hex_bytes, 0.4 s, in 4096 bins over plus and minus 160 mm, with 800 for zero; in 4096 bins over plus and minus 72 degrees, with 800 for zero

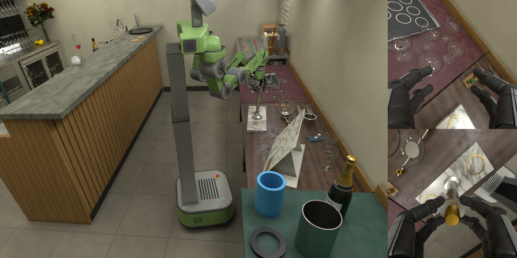R 423 771 1711, 0 100 0, -79 0 -61, 23, tips 19 -20 145, 18 20 146, -18 19 145, -18 -19 145. L 484 771 2023, 66 71 25, 63 -35 -69, 70, tips 18 43 147, 18 -43 147, -18 -43 147, -18 43 147. Base. Camera 1022, -4 53 85, 100 7 0

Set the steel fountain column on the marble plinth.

7FC7EB810800800800EEF80080080080080080080080080080080080080080080080080080070D800800800800800800800800800800800800800800800
